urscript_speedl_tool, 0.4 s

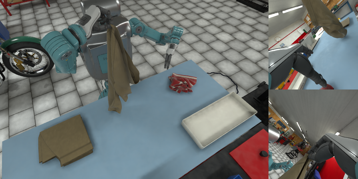R -104 296 537, 52 58 63, 37 -82 44, 0, tips 12 36 124, 21 46 124, 8 49 126. L 214 723 754, -10 94 -32, 27 34 90, 96, tips 15 12 123, 21 -106 124, 4 -106 125. Base. Camera 956, -2 81 59, 100 2 0

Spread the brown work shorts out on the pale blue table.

speedl(in_tool([0.000, 0.000, 0.000, 0.00, 0.00, 0.00]), a=5) # right
rq_move(255) # right
set_thumb([0.000, 0.000, 0.000]) # right
set_index([0.000, 0.000, 0.000]) # right
set_middle([0.000, 0.000, 0.000]) # right
speedl(in_tool([0.000, 0.000, 0.000, 0.00, 0.00, 0.00]), a=5) # left
rq_move(0) # left
set_thumb([0.000, 0.000, 0.000]) # left
set_index([0.000, 0.000, 0.000]) # left
set_middle([0.000, 0.000, 0.000]) # left
set_base([0.000, 0.000, 0.000])
